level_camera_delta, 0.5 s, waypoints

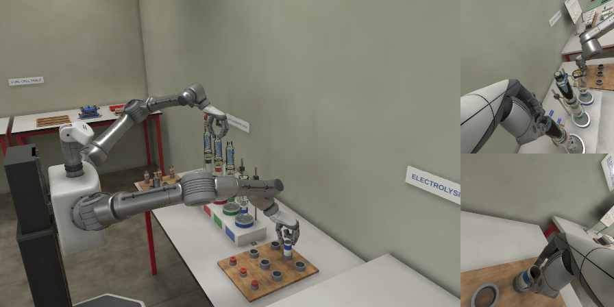R 215 834 1215, 3 100 -1, 95 -4 -30, 15, tips 15 28 134, 17 70 136, 7 47 74, -11 44 66. L -71 509 1624, 0 100 -4, -99 1 17, 16, tips 15 -31 134, 27 -62 136, 8 -64 135, -11 -47 60. Base. Camera 924, -1 35 94, 100 2 0

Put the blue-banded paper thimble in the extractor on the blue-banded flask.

R500500500500500501485t500506499i500495499m500500500r500499501 L500503500500496500486t492474490i496514495m498510496r500500500 B500500500
